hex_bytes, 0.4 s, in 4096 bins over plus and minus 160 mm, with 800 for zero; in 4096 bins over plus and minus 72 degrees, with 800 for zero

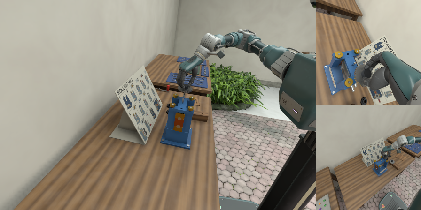R 162 324 789, -2 100 0, -91 -1 -42, 22, tips 14 28 124, 23 65 125, 6 66 125, -10 43 56, -22 42 51. Base. Camera 1362, 4 49 87, 100 -8 0

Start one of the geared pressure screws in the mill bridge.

8027FA8707E67FD7F8ED3800800800800800800800800800800800800800800800800800800
